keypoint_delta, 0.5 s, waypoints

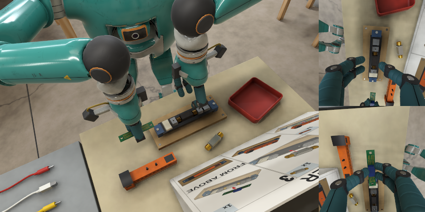R -101 479 253, 1 100 0, -42 0 91, 8, tips 0 -13 144, 12 12 146, -12 12 146. L 35 463 327, 0 100 0, 43 0 -90, 29, tips 0 23 145, 12 -23 146, -12 -23 146. Base. Camera 1423, -8 83 55, 100 9 0

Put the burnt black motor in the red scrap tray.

R492500495494500509501500494t500521489i500483492m500483493 L489512486498499502502500493t500498500i500503501m500503501 B500500500
